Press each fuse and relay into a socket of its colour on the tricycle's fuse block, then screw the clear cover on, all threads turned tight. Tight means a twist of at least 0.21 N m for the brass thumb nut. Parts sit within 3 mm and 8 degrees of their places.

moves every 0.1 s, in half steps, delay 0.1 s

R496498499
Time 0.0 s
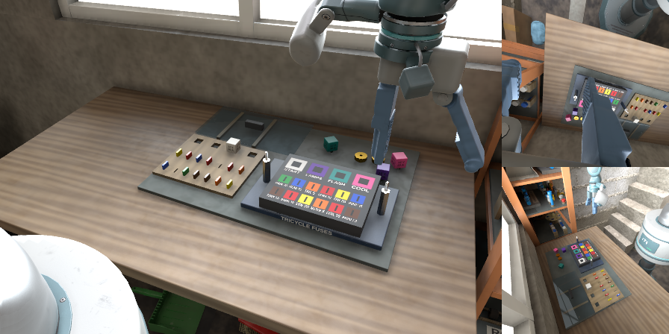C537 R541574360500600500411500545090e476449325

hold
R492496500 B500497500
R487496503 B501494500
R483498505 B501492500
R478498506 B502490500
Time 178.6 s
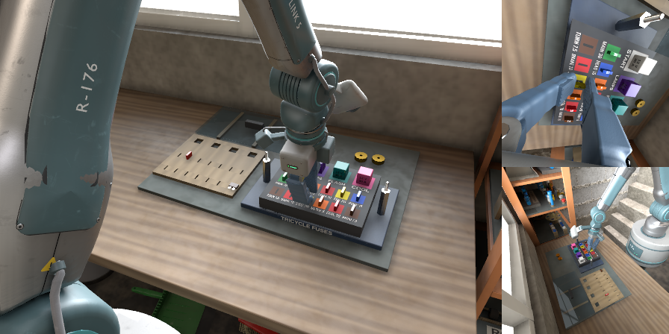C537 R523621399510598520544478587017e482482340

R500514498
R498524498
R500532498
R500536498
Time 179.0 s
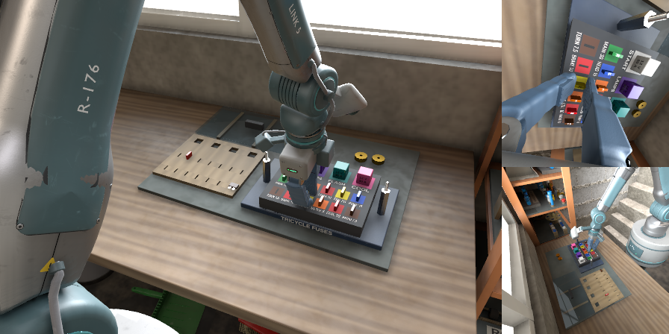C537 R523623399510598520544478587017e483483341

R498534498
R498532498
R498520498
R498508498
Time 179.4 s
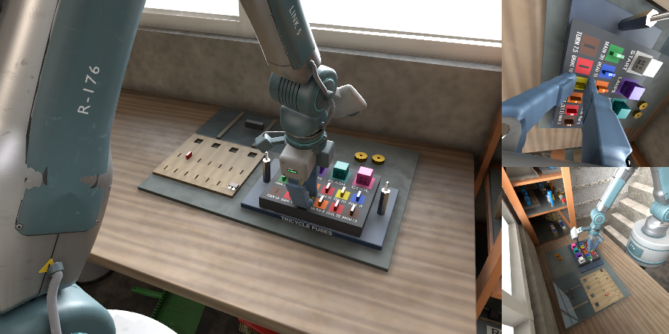C537 R523623399510598519544478587017e483484342

R498500498
R498494498
R498492498
hold
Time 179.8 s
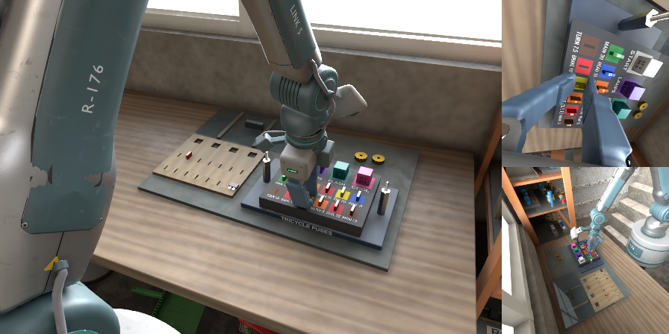C537 R523623399510598519544478587017e483483341

hold
R500492498500500498510
R500492498500500498506
hold
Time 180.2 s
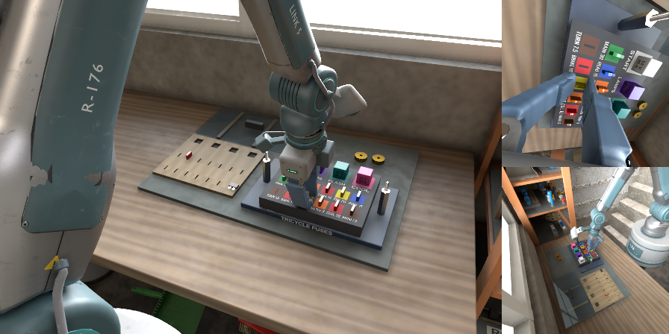C537 R523622399510597520544478587027e483483340

hold
R494488499
R490468498
R473452511
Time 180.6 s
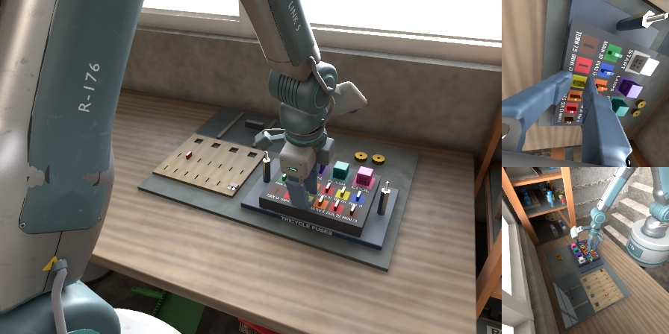C537 R522619399510597520544478587023e481481339

R446452532
R419462557500500502500
R402476569
R396486577
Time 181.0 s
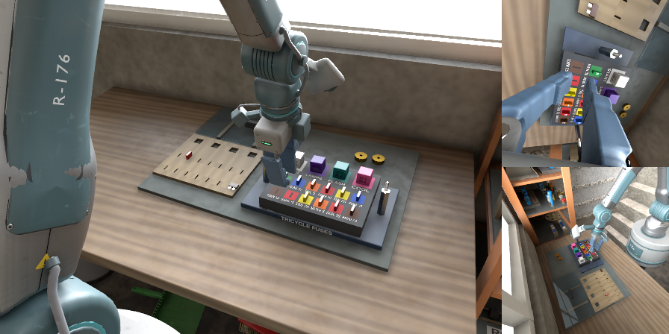C537 R508612409510598520544478587023e472479339

R394494576
R394496576500500502500
R394498576
R396502578
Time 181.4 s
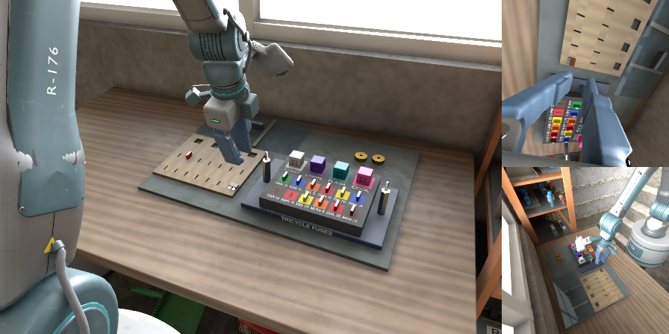C537 R486611424510598518545479587023e463481347

R398506579500498500500
R405514574
R414524568500500502500
R433534558
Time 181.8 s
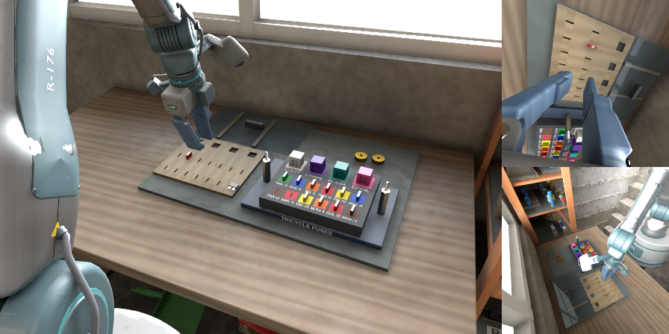C537 R466614440510598518544480587023e454487357

R452542545
R471544531
R488540518
R496526507
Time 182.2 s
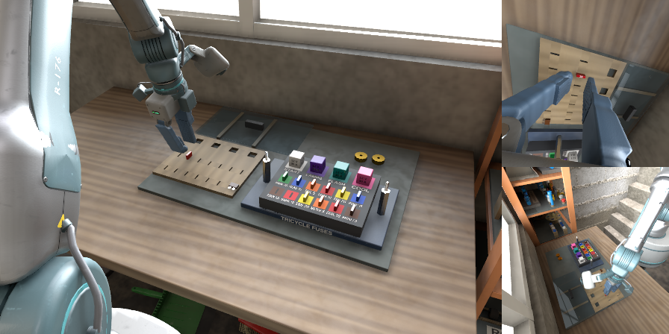C537 R459623447510598517545480587023e451495366

R500512500
hold
hold
hold
hold
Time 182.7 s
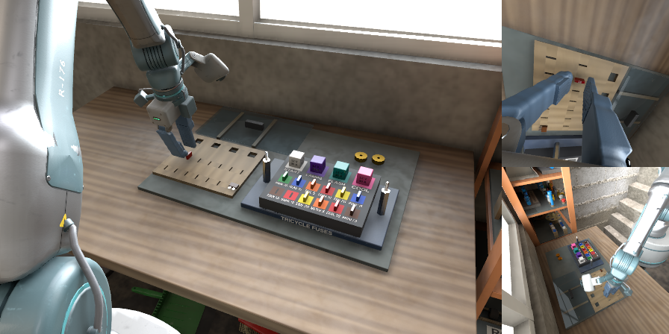C537 R459625447509598518545480587023e451495367

hold
R503496496
hold
R503496496
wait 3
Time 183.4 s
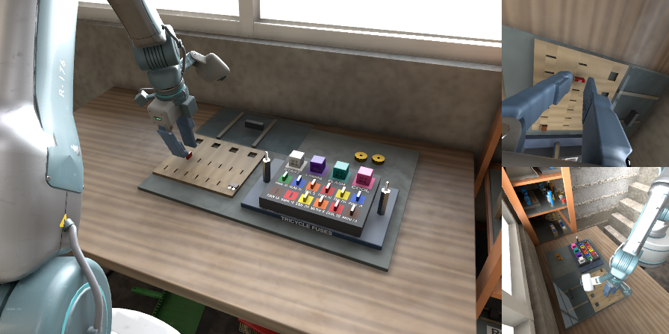C537 R459625447509598518545480587023e451495367

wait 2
R502512500
R504524503500500502500
R504528503
R504518501500500500500
R501508496
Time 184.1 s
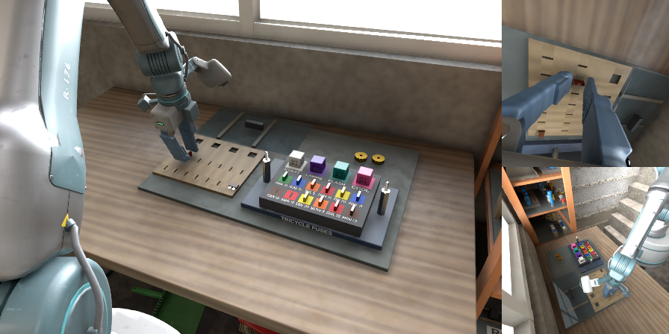C537 R459629448508598517545481587023e452498370

R499502496
hold
R501498496500500500477
hold
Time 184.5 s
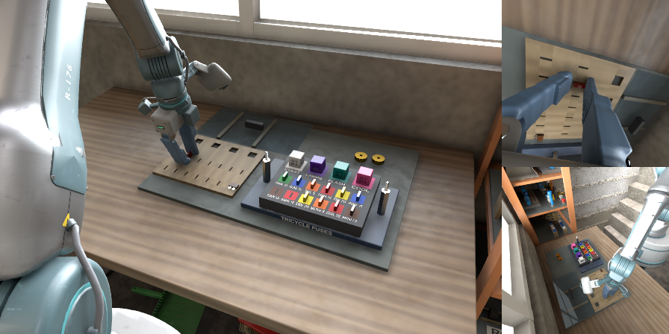C537 R459630448509598518545480587023e452499370

hold
hold
R500498498
hold
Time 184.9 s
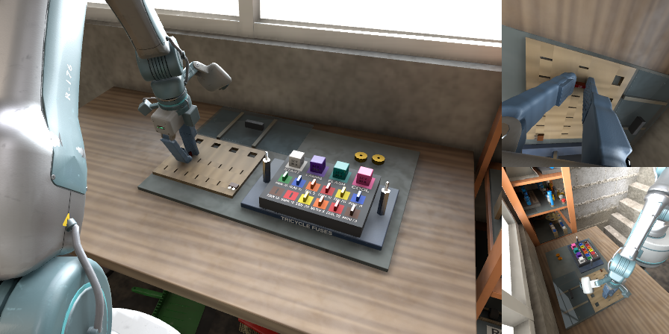C537 R459630448509598517545480587017e452499370

R500494498
R500478498
R503456496
R513430486
R528414475
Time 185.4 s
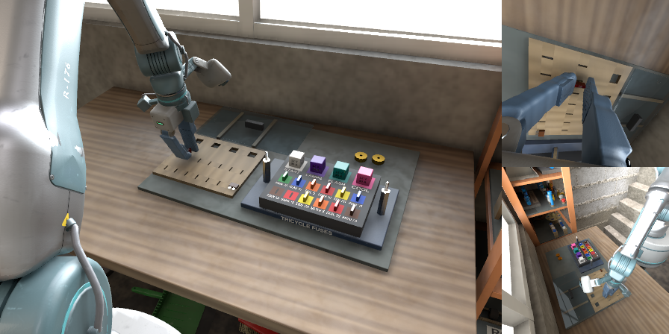C537 R460625448509598517545480587017e452494366

R555416452
R579430433500500500500
R596454420
R601472415500500498500
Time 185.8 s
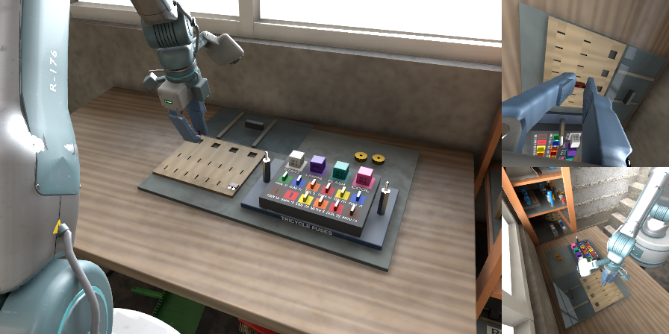C537 R472610438509598518544480587017e458484352

R604490411500500498500
R604496411
R604502411
R601506415
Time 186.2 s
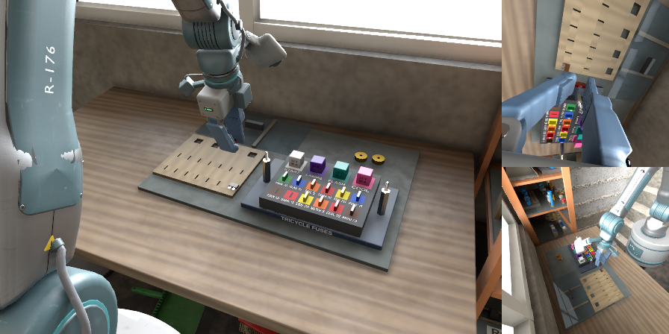C537 R494608420509598519544479587017e467479342

R592516423500500498500
R579524433
R560534447
R540540463500502498500
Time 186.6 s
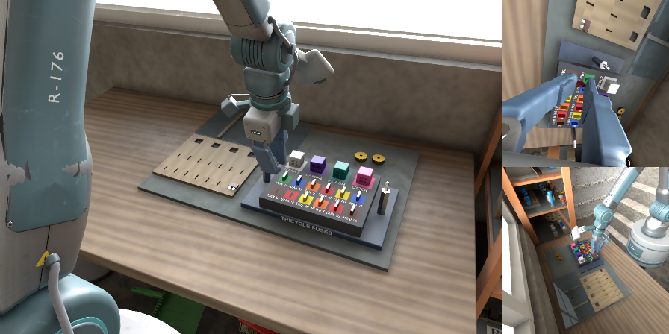C537 R512612406509598520544478587015e475479338

R521540480
R508532491500500498500
R500516498
hold
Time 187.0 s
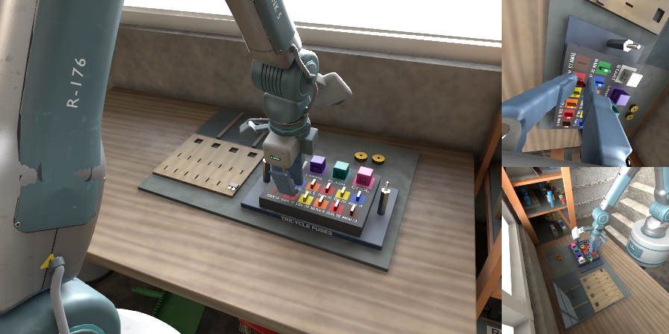C537 R516619402510598520544478587015e479481341

hold
R498498498
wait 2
R498498500
R496498499
hold
